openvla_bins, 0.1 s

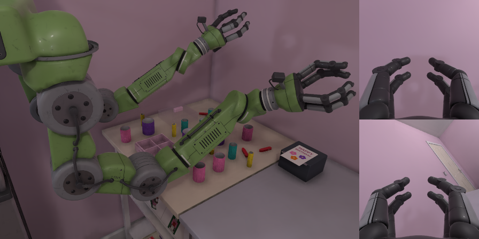R 366 -87 618, 83 -21 -52, -9 86 -50, 37, tips 18 -27 147, 18 26 147, -18 26 147, -18 -26 146. L 208 -350 958, 81 -59 0, 36 50 -79, 37, tips 18 27 147, 18 -26 147, -18 -26 147, -18 26 147. Base. Camera 654, 1 -88 -47

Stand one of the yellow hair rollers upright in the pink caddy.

129 120 134 123 124 122 75 128 128 128 128 128 128 128 128 128 128 128 128 128 138 127 128 133 140 75 128 128 128 128 128 128 128 128 128 128 128 128 128 128 128
